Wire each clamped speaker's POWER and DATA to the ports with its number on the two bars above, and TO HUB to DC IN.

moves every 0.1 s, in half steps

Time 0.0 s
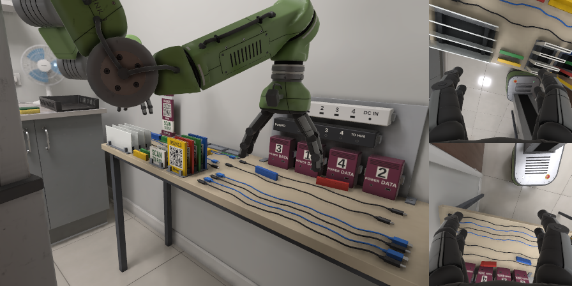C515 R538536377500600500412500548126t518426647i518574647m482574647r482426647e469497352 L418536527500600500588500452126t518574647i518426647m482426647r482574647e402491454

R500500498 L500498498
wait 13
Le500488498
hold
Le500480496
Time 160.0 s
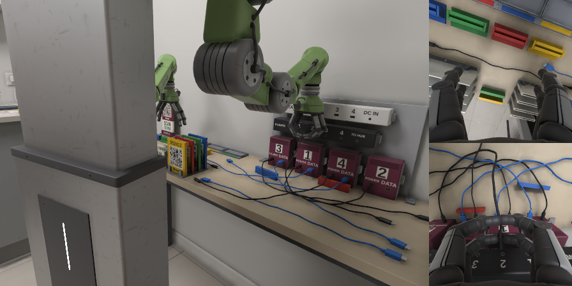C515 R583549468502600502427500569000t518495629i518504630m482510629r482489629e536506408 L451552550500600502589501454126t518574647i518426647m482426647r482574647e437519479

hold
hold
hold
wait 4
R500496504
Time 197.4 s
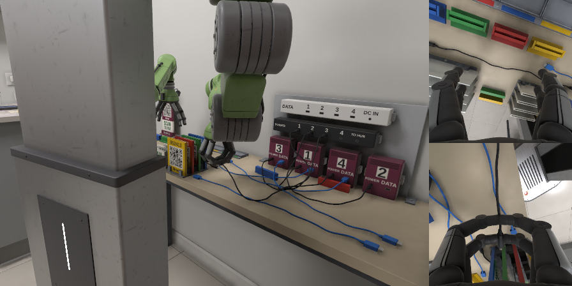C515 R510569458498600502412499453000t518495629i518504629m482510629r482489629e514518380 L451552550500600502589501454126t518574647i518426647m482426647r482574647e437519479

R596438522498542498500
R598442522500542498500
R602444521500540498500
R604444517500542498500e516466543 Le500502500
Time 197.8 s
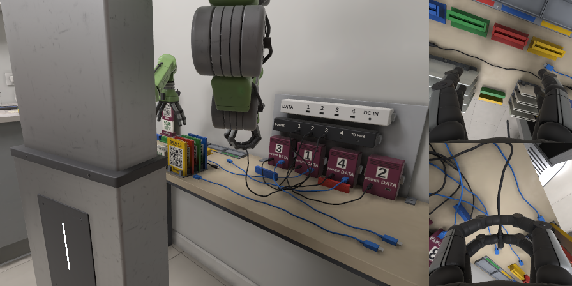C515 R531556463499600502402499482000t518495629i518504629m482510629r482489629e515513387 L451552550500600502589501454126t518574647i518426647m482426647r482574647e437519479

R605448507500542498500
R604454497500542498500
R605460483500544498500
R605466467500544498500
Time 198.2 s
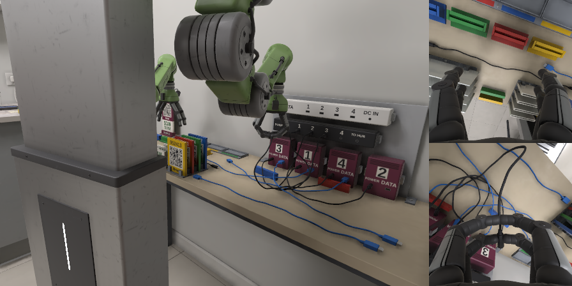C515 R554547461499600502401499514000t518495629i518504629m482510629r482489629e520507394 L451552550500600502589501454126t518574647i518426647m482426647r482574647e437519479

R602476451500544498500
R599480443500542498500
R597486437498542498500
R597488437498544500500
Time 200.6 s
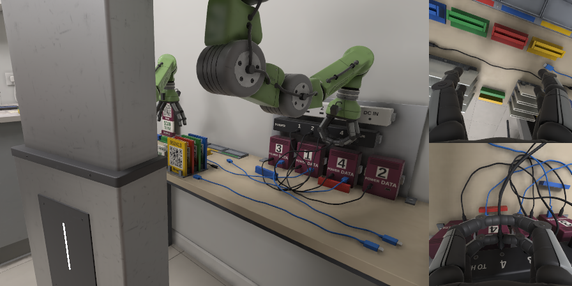C515 R601549452494599509427489568000t518495629i518504629m482510629r482489629e544507403 L451552550500600502589501454126t518574647i518426647m482426647r482574647e437519479

R505490510
R505494510
R505500506
R504502504
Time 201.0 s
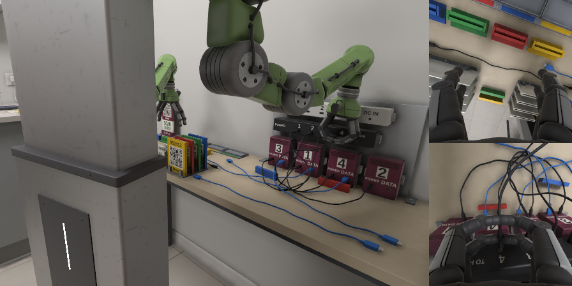C515 R602548454494599509427489567000t518495629i518504629m482510629r482489629e546506404 L451552550500600502589501454126t518574647i518426647m482426647r482574647e437519479

R504502504
R504500504
R504496504
R505496506502500498500
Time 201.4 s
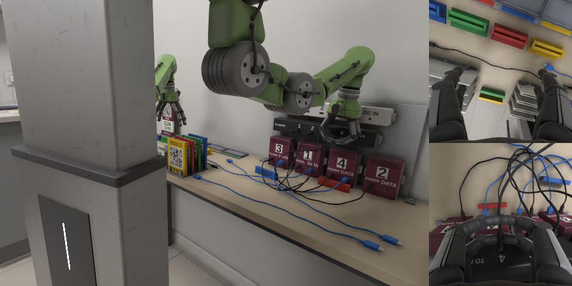C515 R603549455494599509427489568000t518495629i518504629m482510629r482489629e547506405 L451552550500600502589501454126t518574647i518426647m482426647r482574647e437519479

R507496507
R511494509502500498500
R513494513
R513492515502500498500
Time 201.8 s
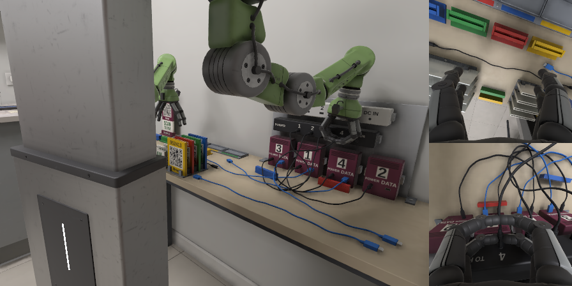C515 R604549456494599510427489568000t518495629i518504629m482510629r482489629e548506406 L451552550500600503589501454126t518574647i518426647m482426647r482574647e437519479

R513494515
R511494509
hold
hold
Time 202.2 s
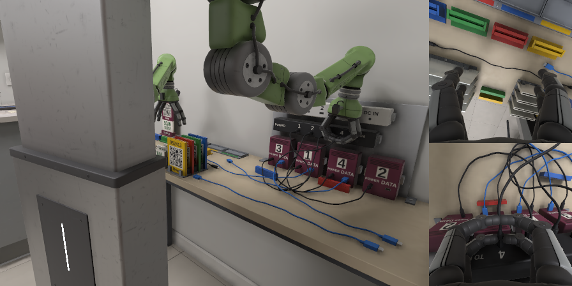C515 R604549456495599510428489568000t518495629i518504629m482510629r482489629e548506406 L451551550500600503589501454126t518574647i518426647m482426647r482574647e437519479

R506492503t500518486i500472476r500529478
R502492500t500512491i500480484m500479485r500522485e498492498
R502494498t500499498i500497496m500494496r500508496e498492498
R500494498t500490502i500511501m500505501r500496501e500494500
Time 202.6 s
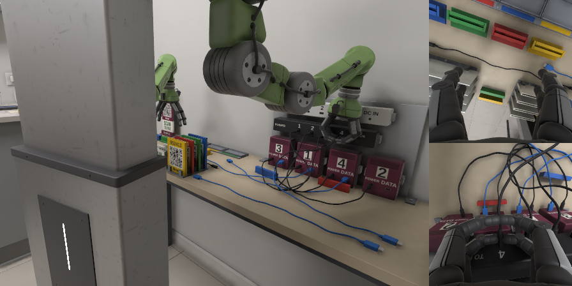C515 R604548456495599510427489568000t519494629i518504629m482510630r482489629e547506406 L451552550500600502589501454126t518574647i518426647m482426647r482574647e437519479

R500494498t500489502i500514501m500507501r500494501
R498490498t500489502i500514502m500507501r500494501
R487472487496500498500t500496501i500508501m500504501
R470456475492498495500i500501500m500501500r500499500
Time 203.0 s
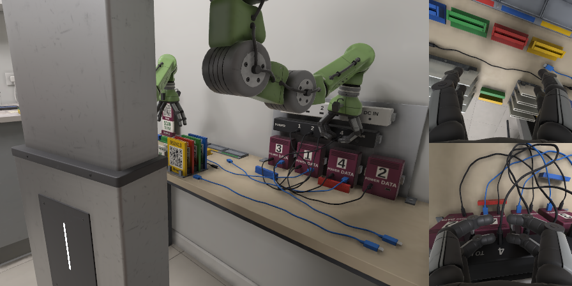C515 R604546456496599509427491568021t519482631i518518630m482517631r482483631e546504405 L451552551500600502589501454126t518574647i518426647m482426647r482574647e437519479

R434458478487488491500t500502500
R403472492487478491500i500498500r500501500
R389490520492470495500
R391504542496468500500
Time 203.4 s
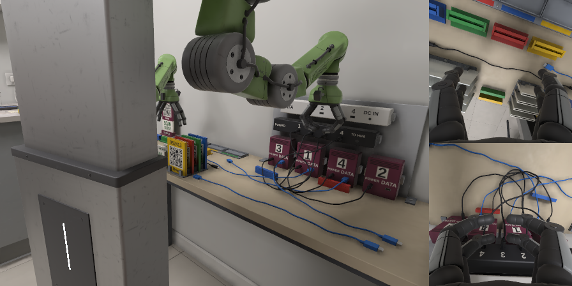C515 R589539453501600502420500560018t519483631i518517630m482517631r482483631e534502401 L451552550500600502589501454126t518574647i518426647m482426647r482574647e437519479

R395514557498466502500
R399518563500466502500
R403522565500468502500
R403524567500468502500
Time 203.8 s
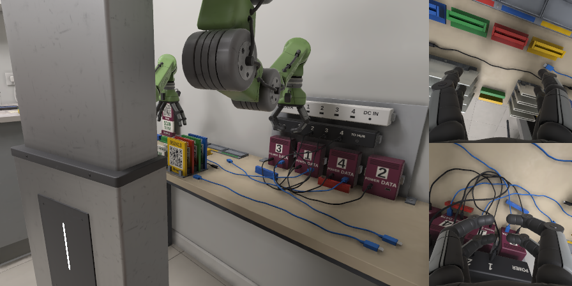C515 R565543468501600501407501536017t519484631i518517630m482517631r482483631e527505403 L451552550500600502589501454126t518574647i518426647m482426647r482574647e437519479

R406526568502468502500e483512530
R410530570502470502500e483512536
R412534570502470502500e484512542
R412536572502468502500
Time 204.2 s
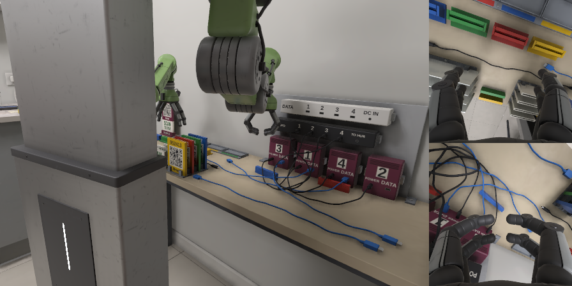C515 R545550483500600501401500513017t519484631i518517630m482517631r482483631e523507411 L451552550500600502589501454126t518574647i518426647m482426647r482574647e437519479

R412536572502470502500
R414536572502470500500
R414538570502470500500
R412540570502470502500
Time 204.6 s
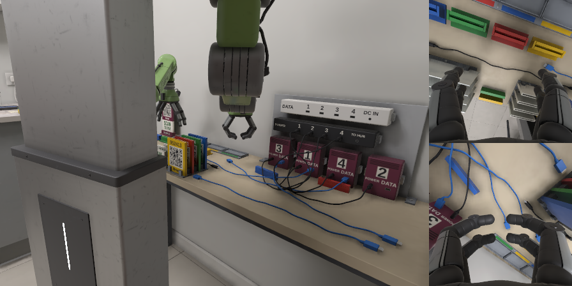C515 R526558499500600500400500490017t519484631i518517630m482517631r482483631e518508422 L451552550500600502589501454126t518574647i518426647m482426647r482574647e437519479

R414542568502470502500
R413544564504468502500
R413548560504468502500
R415552558502470502500
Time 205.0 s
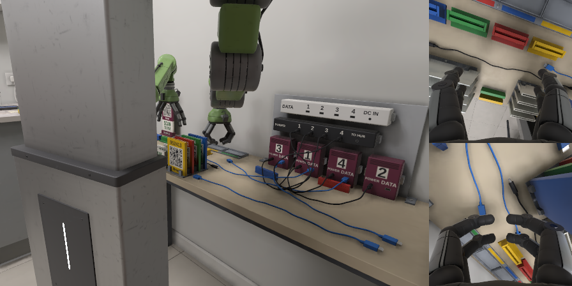C515 R507568513500600500405500468017t519484631i518517630m482517631r482483631e511507435 L451552550500600502589501454126t518574647i518426647m482426647r482574647e437519479

R424554549502474502500
R439552535504478502500
R462548521504486502500
R483538510
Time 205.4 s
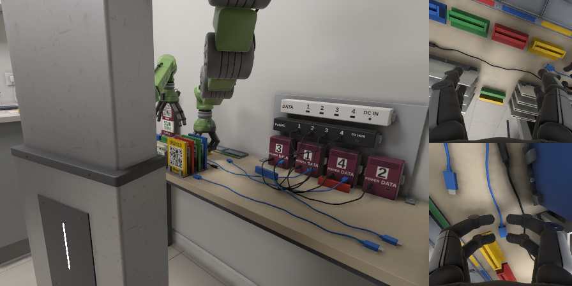C515 R493580521500600500412500453017t519484631i518517630m482517631r482483631e505502445 L451552551500600502589501454126t518574647i518426647m482426647r482574647e437519479

R494522503502498502500
R500510498
hold
hold
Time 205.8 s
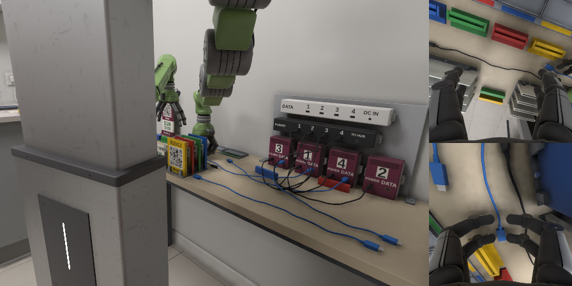C515 R493583522499600501412499452017t519484631i518517630m482517631r482483631e504501447 L451552550500600502589501454126t518574647i518426647m482426647r482574647e437519479

hold
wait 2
R504496496
hold
R502496496
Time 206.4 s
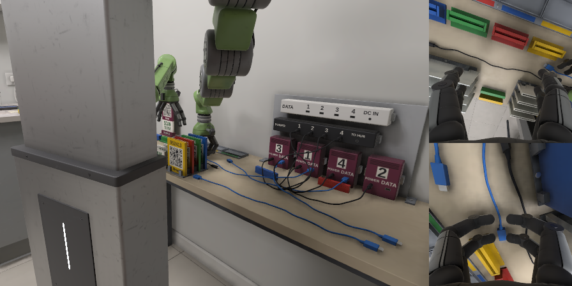C515 R493583522499600501412500452017t519484631i518517630m482517631r482483631e504502447 L451552551500600502589501454126t518574647i518426647m482426647r482574647e437519479

hold
hold
R498506498502502500500t500497500i500503500m500503500r500497500
R494516501502506500500
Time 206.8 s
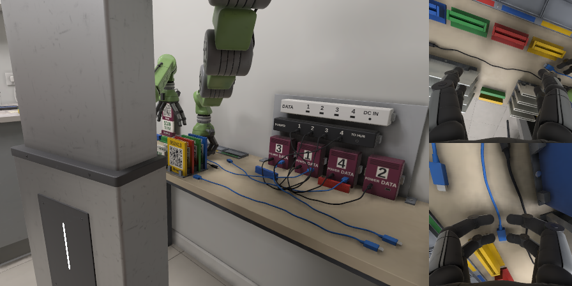C515 R493584522499600502412500453018t519483631i518517630m482517631r482483631e504502447 L451552550500600502589501454126t518574647i518426647m482426647r482574647e437519479

R496518498m500502500
R500514498i500501500
R502514496
R502508498
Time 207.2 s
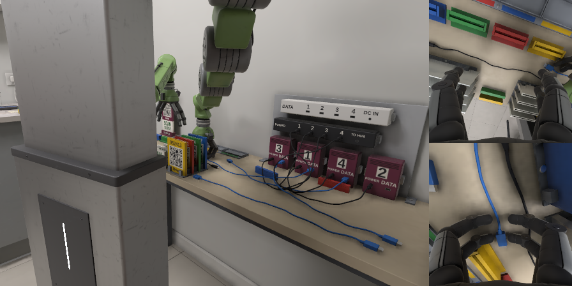C515 R492588522499600502411500454023t519481631i518520631m482519631r482481631e504501448 L451552551500600502589501454126t518574647i518426647m482426647r482574647e437519479

R500504496
R500502496
hold
hold
Rt500505501i500496501m500495500r500505500
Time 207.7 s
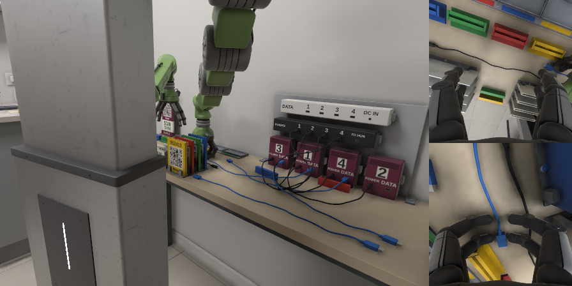C515 R492588523499600502411500454023t519481630i518519630m482519631r482480631e504500449 L451552550500600502589501454126t518574647i518426647m482426647r482574647e437519479

Rt500505500
Ri500495500m500495500r500505500
Rt500503500i500495500m500495500r500505500
Ri500495501m500500499r500500499
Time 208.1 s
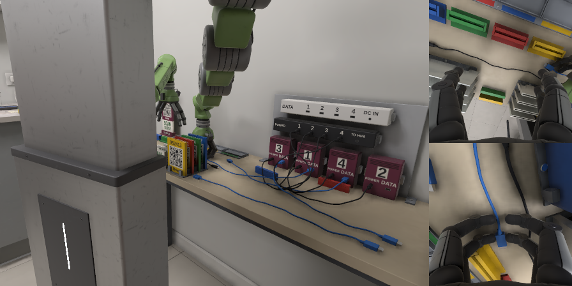C515 R492588523499600502411500454012t519486630i518514630m482515631r482485631e504500449 L451552550500600502589501454126t518574647i518426647m482426647r482574647e437519479

Rt500502501i500496501
Rt500503500i500495500m500500499r500500499
Rt500503500i500495500
Rt500503500i500495500
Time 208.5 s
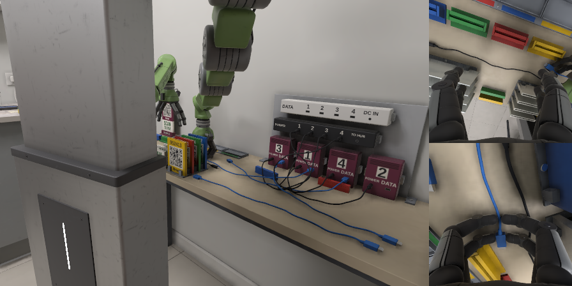C515 R492588523499600502411500454003t519490630i518508630m482516630r482484630e504500449 L451552550500600502589501454126t518574647i518426647m482426647r482574647e437519479

Rt500503500i500496500
Ri500495500
Rt500503500i500495500
Rt500499500i500499500
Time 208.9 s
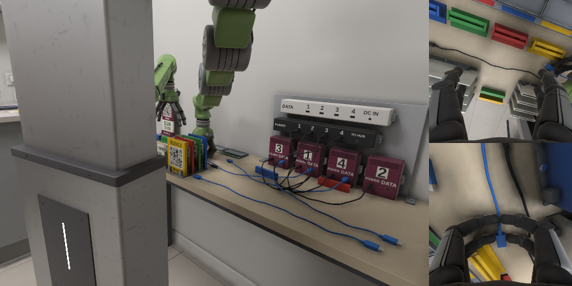C515 R492588523499600502411500454000t519490631i518507631m482516630r482484630e504500449 L451552550500600502589501454126t518574647i518426647m482426647r482574647e437519479

Rt500507495i500488492m500487494r500513494
Rt500515489i500477482m500476485r500524485
Rt500521484i500471473m500470477r500530477
Ri500472475
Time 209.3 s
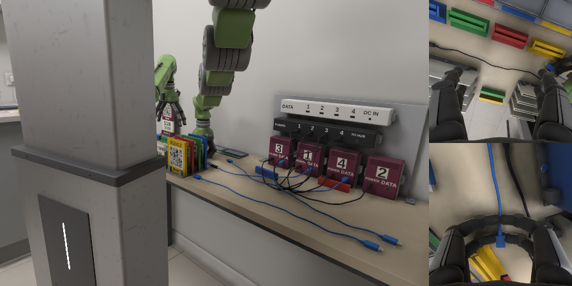C515 R492588523499600502411500454000t519493629i518505629m482513629r482485630e504500449 L451552551500600502589501454126t518574647i518426647m482426647r482574647e437519479

hold
Ri500472476r500531477
hold
R502498496
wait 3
Rm500470477
hold
hold
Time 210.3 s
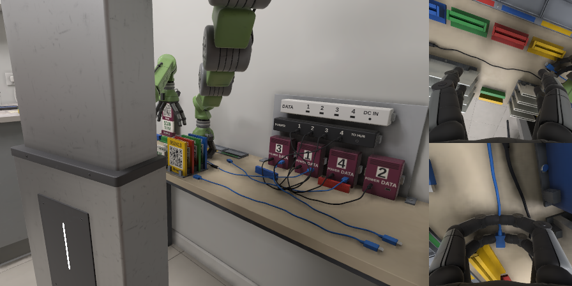C515 R492588523499600502411500454000t519494629i518504629m482513630r482485630e504500449 L451552550500600502589501454126t518574647i518426647m482426647r482574647e437519479

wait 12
Rt499518486
hold
R502490496e501486506 L500488496e500490502
R499476494t500519485i500471474r500531476e501470506 L500472496e500474502
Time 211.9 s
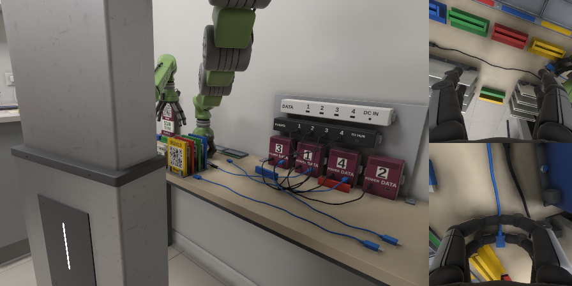C515 R492588523499600502411500454000t518493630i518505630m482513630r482485630e504500449 L451551550500600502589501454126t518574647i518426647m482426647r482574647e437518479

R500456496e500454504 L502456496e500458502
R501446494e500450502 L501446494e500446502
R502442496e500452502 L499442494e500446502
R502450496e500452504 L499444494e500448502
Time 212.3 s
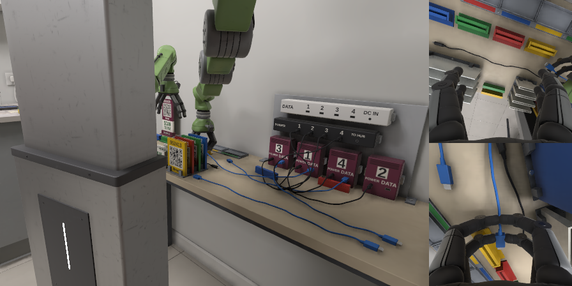C515 R492578522499600502411500454000t518493630i518504630m482513630r482485630e504491448 L451541550500600503589501454126t518574647i518426647m482426647r482574647e437508479

R502460496e499448508 L502458496e500458502
R502476496e499462508 L502474498e500474504
hold
L500498496
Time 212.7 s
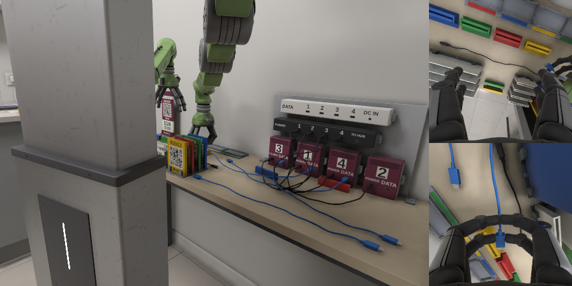C515 R492572522499600502411500454000t518493630i518504630m482513630r482485630e504484449 L451536550500600502589501454126t518574647i518426647m482426647r482574647e437503479

hold
hold
hold
R521478484500508500500
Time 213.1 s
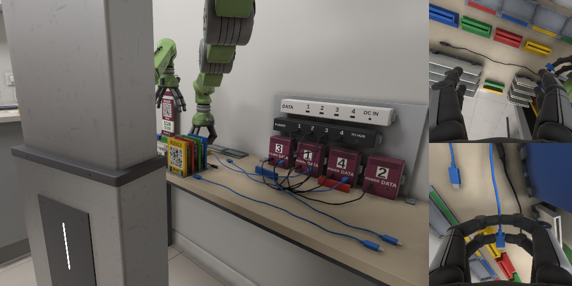C515 R492572522499600502411500455000t518493630i518504630m482513630r482485630e504484449 L451536551500600502589501454126t518574647i518426647m482426647r482574647e437503479

R544460470500518500500
R564446454500528500500
R576436445500532500500
R579434437498536500500
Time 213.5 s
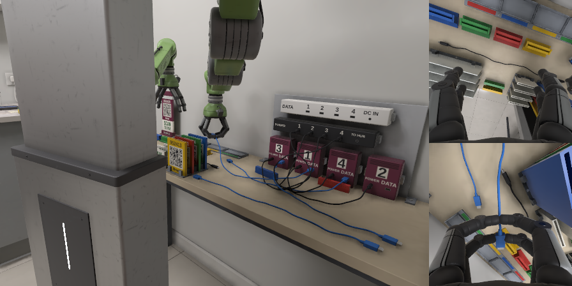C515 R504562515499600503404500471000t518493630i518504630m482513630r482485630e510492436 L451536550500600502589501454126t518574647i518426647m482426647r482574647e437503479

R580440433498536500500e531520441
R578444429498536498500e529518441
R578446425498536498500
R578446423498536500500
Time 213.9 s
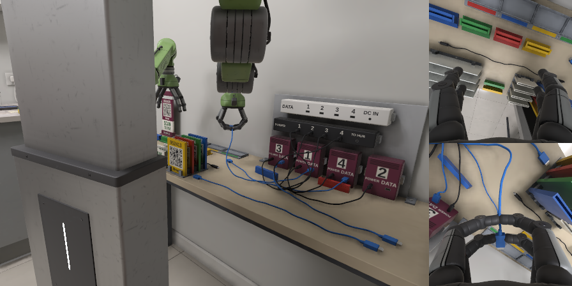C515 R523548498500600503400500501000t518493630i518504630m482513630r482485630e517496421 L451536551500600502589501454126t518574647i518426647m482426647r482574647e437502479

R576448423498534500500
R576448423496534500500
R578450423496536500500
R580450423498538498500
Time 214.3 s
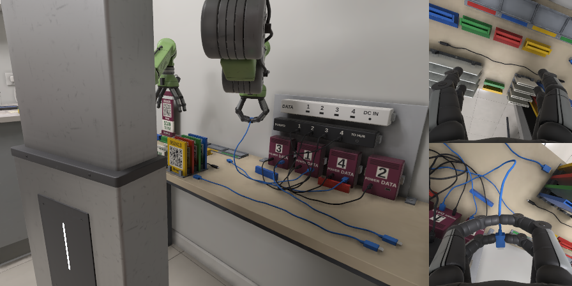C515 R540537482500600503404499527000t518493630i518504630m482513630r482485630e521495409 L451536550500600502589501454126t518574647i518426647m482426647r482574647e437502479

R580450425498538498500
R582450427498538500500
R584452432498540500500e516462475
R594460446498542498500e523462490
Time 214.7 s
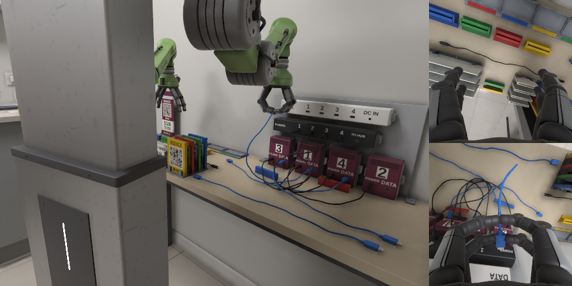C515 R557527468501600503415499553000t518493630i518504630m482513630r482485630e524490401 L451536550500600502589501454126t518574647i518426647m482426647r482574647e437502479

R599470463498542498500e533474511
R590492500498532500500e543492534
R571514532500518498500e544500548
R549522538
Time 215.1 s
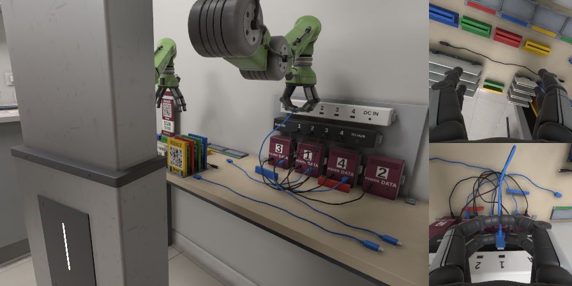C515 R574526468501600502427499569000t518493630i518504630m482513630r482485630e532487407 L451536550500600502589501454126t518574647i518426647m482426647r482574647e437502479

R531518529500502498500
R513508513
L497496494
hold
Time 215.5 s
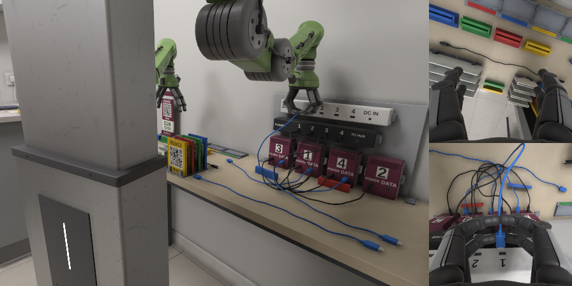C515 R578529472501600501428500569000t518493630i518505630m482513630r482485630e535488410 L451536550500600502589501454126t518574647i518426647m482426647r482574647e437502479

hold
R500500500
hold
hold
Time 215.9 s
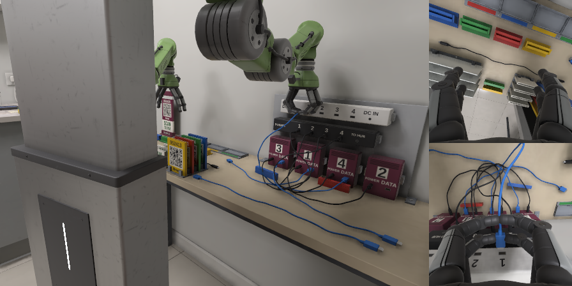C515 R578529473502600501428500569000t518493630i518505630m482513630r482485630e535488411 L451536550500600502589501454126t518574647i518426647m482426647r482574647e437502479

hold
hold
hold
hold
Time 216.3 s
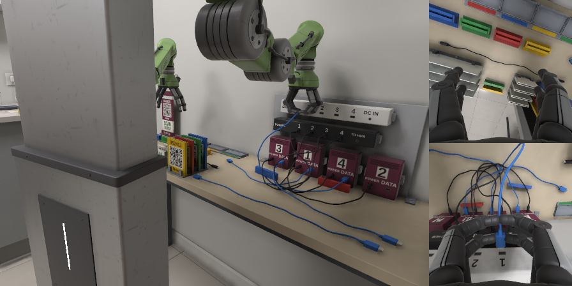C515 R578529473502600501428500569000t518493630i518505630m482513630r482485630e534488410 L451536550500600502589501454126t518574647i518426647m482426647r482574647e437502479

hold
hold
hold
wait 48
R505496506
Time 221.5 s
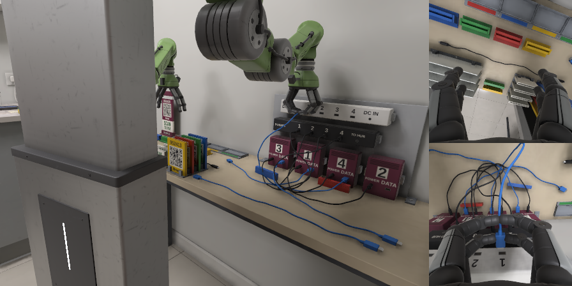C515 R578529473502600501428500569000t518493630i518504630m482513630r482485630e534488411 L451536550500600502589501454126t518574647i518426647m482426647r482574647e437502479

R507494511
R507498509
R506502505
R504502504
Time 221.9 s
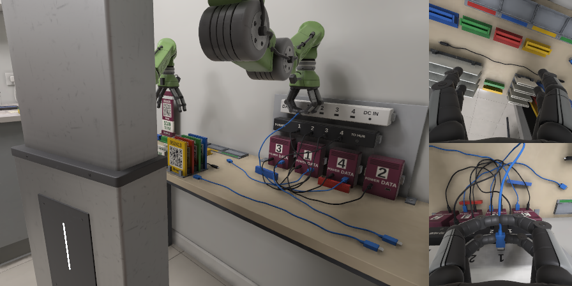C515 R580529475502600501428500569000t518493630i518504630m482513630r482485630e536487413 L451536550500600502589501454126t518574647i518426647m482426647r482574647e437502479

R504502502
R504500502
R504498504502500498500
R506496505
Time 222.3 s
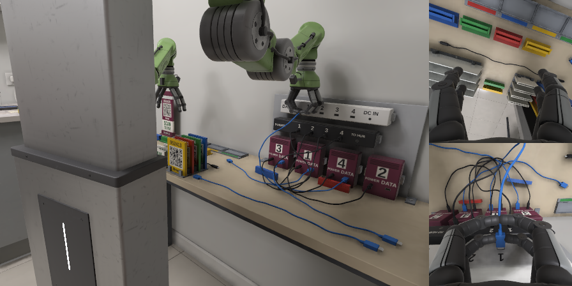C515 R580529476502600502428500569000t518493630i518504630m482513630r482485630e537487414 L451536550500600502589501454126t518574647i518426647m482426647r482574647e437502479

R509496507502500498500
R513496509
R513494511
R515494513502500498500
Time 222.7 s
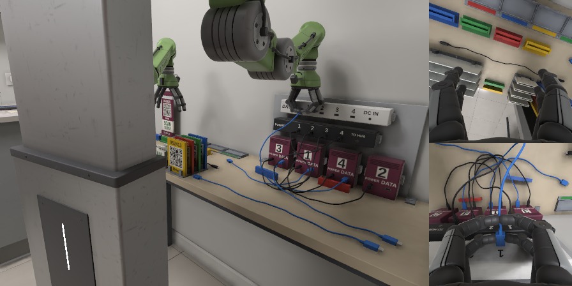C515 R581529477503600502428500569000t518493630i518504630m482513630r482486630e538487415 L451535550500600502589501454126t518574647i518426647m482426647r482574647e437502479

R513496511
Rm500470476
hold
R511492509502500500500
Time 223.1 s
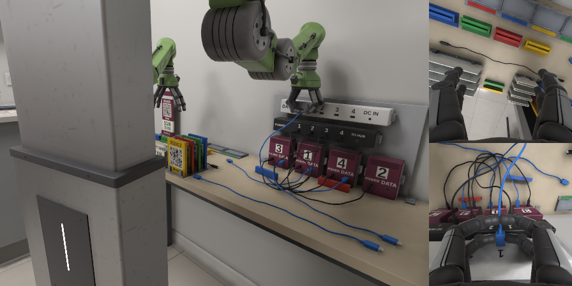C515 R582529478503600503428500569000t518493630i518504630m482513630r482485630e538487415 L451535550500600503589501454126t518574647i518426647m482426647r482574647e437502479

hold
hold
R506494505
R504494500t501513489i500479482m500477483r500524483
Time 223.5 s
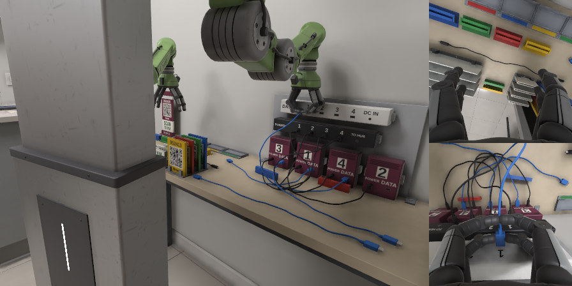C515 R582529478503600503428500569000t518493630i518504630m482513630r482486630e538488415 L451535550500600502589501454126t518574647i518426647m482426647r482574647e437502479

R502494498t500499497i500498495m500492494r500509494
R500494498t500490500i500512500m500504500r500497500
R500492498t500489501i500515500m500506500r500495500
R498488496t500489502i500515502m500506501
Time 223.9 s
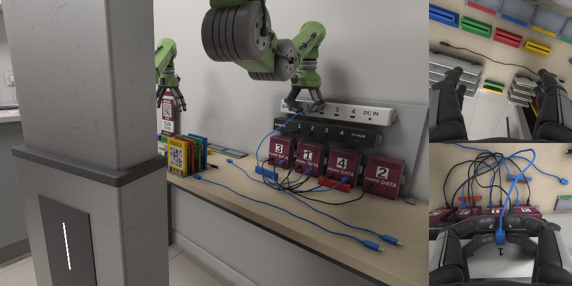C515 R582528478503600503428500569017t518483630i518515630m482517630r482482630e537488414 L451536550500600502589501454126t518574647i518426647m482426647r482574647e437502479

R487474485498498500500t500496501i500507501
R472458474498496502500i500501500m500501500
R447466466498482502500t500502500i500499500
R425486466496466502500t500501500m500499500r500501500
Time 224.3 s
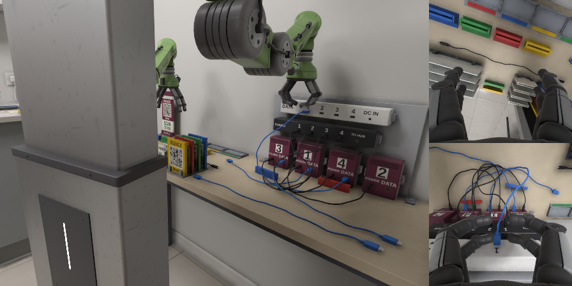C515 R574522472502600503422500562022t518481631i518519630m482519631r482481630e534485410 L451536550500600502589501454126t518574647i518426647m482426647r482574647e437502479

R418510481496454502500
R422530499498446502500
R424544509498444502500
R429552512500446500500
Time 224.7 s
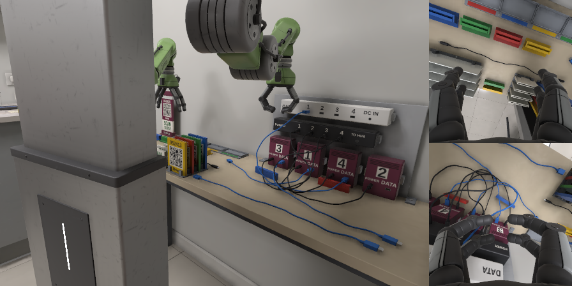C515 R557529472501600501404500528022t518481631i518519630m482519631r482482630e526487405 L451536550500600502589501454126t518574647i518426647m482426647r482574647e437502479

R433558514500446500500
R435562514500446502500
R437564516500446502500
R437566516502446500500
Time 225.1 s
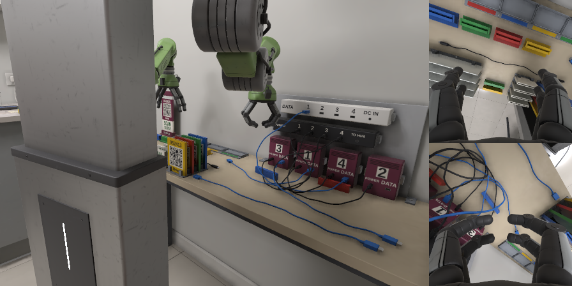C515 R543543476500600501401500487022t518481631i518519630m482519631r482482630e521493403 L451536550500600502589501454126t518574647i518426647m482426647r482574647e437502479

R439566517502446500500
R441568517502446502500
R441570519500446502500e489516507
R439570519502446500500e489512513
